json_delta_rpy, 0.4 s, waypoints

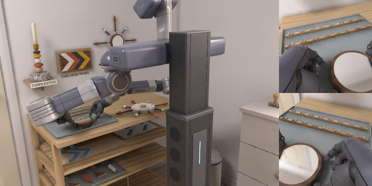R 512 125 32, -1 53 -85, 100 2 0, 32, tips 15 14 125, 15 79 125, 6 44 74, -10 40 66, -21 39 60. L 511 256 32, 1 -53 -85, -100 -2 0, 32, tips 15 -14 124, 15 -79 125, 6 -44 74, -10 -40 66, -21 -39 60. Base. Camera -823 746 580, 78 -56 -27, -59 -81 -3

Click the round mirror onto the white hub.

{"right": {"position": {"x": 0.4, "y": 10.3, "z": -1.9}, "rotation": {"roll": 0.0, "pitch": -0.1, "yaw": -0.1}, "grip": 0.34, "thumb": {"thumb_x": -0.1, "thumb_y": -0.4, "thumb_z": 0.1}, "index": {"index_x": 0.5, "index_y": -0.4, "index_z": 0.2}, "middle": {"middle_x": -0.7, "middle_y": 0.0, "middle_z": 0.1}, "ring": {"ring_x": -0.8, "ring_y": 0.0, "ring_z": 0.1}, "little": {"little_x": 0.5, "little_y": 0.2, "little_z": 0.1}}, "left": {"position": {"x": -0.2, "y": -10.9, "z": -2.8}, "rotation": {"roll": 0.1, "pitch": 0.0, "yaw": 0.0}, "thumb": {"thumb_x": 0.0, "thumb_y": 0.9, "thumb_z": 0.0}, "index": {"index_x": -0.1, "index_y": 0.3, "index_z": 0.0}, "middle": {"middle_x": -0.1, "middle_y": -0.2, "middle_z": -0.6}, "ring": {"ring_x": -0.1, "ring_y": -0.2, "ring_z": 0.2}, "little": {"little_x": -0.5, "little_y": 0.1, "little_z": 0.0}}, "base": {"forward": 0.1, "left": -0.2, "turn_left": 0.0}}
